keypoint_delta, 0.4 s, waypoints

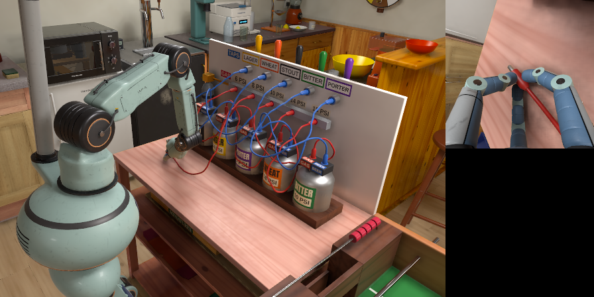R -216 830 1482, -42 63 65, 36 77 -52, 11, tips 0 -13 144, 14 4 144, -12 3 144. Base. Camera 844, 1 47 88, 100 -3 0

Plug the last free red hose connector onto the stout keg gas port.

R495490497503511492496494504t500509495i483496491m516495492 B500500500
